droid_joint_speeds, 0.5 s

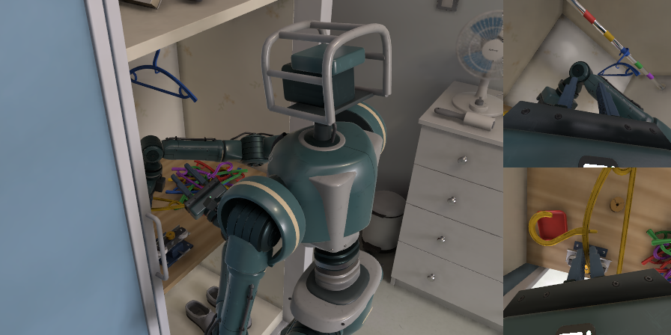R joints 64 -8 -57 57 44 -93 26, 554 73 158, 15 10 -98, 44 -90 -2, 10. L joints 1 18 -51 127 -96 -49 -73, 406 61 329, 88 -6 48, -25 -91 34, 36. Torso joints 459. Base. Camera -387 860 1084, 48 -68 -55, -82 -57 -1

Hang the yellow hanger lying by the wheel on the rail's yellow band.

[0.00, 0.00, 0.00, -0.01, 0.00, 0.00, 0.00, 1.00, 0.00, 0.01, 0.00, 0.00, 0.00, 0.00, 0.00, 0.67, 0.000, -0.001, -0.154, -0.003]
